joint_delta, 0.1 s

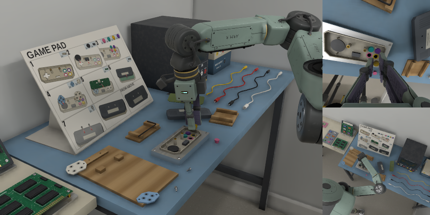R joints 69 106 -78 129 -73 100 42, 572 -54 59, -5 -19 -98, 33 -93 16, 13. Torso joints 571. Base. Camera 152 703 487, 52 -75 -41, -82 -57 0

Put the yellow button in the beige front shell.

R504515487504493479476496 B500500500
